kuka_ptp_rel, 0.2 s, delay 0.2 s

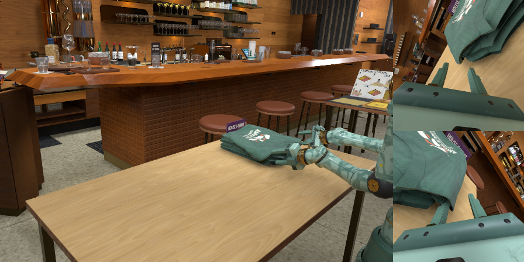R joints 10 -4 -2 86 -3 -20 -50, 593 -204 75, 96 1 -29, 25 -51 82, 46. L joints 3 2 -24 95 -39 -37 -7, 530 125 73, 95 1 -30, -28 -35 -89, 46. Torso joints 387. Base. Camera -169 1308 597, 69 -66 -30, -69 -72 3

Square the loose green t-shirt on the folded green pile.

R: PTP_REL {A1 0.69, A2 0.59, A3 -0.97, A4 0.95, A5 -0.35, A6 -1.76, A7 -0.77}
